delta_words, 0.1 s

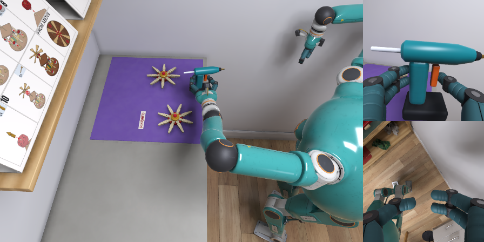R 564 924 989, -1 100 1, 57 0 82, 23, tips 0 -20 129, 12 19 131, -12 19 131. L 80 912 854, -14 8 99, 99 1 14, 46, tips 0 32 146, 12 -31 147, -12 -31 147. Base. Camera 1067, -1 82 57, 100 1 0

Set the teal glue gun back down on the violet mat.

R right 1 open 1t500500500i500500500m500500500 L right 1 up 1 near 1 tipaway 0 close 15t500494499i500505499m500505499 B507478466
